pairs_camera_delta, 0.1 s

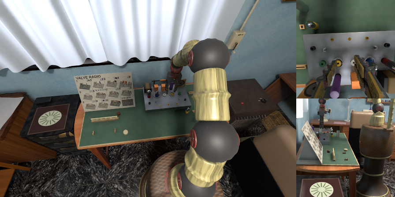R 176 -64 1010, -1 58 82, -99 9 -7, 49. Base. Camera 959, 0 -57 -82

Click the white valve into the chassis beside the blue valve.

position x=+57 y=+12 z=-5 rotation rx=-0.1 ry=+0.4 rz=-0.2 grip=+1 | base forward=+0 left=+0 turn_left=+0.0
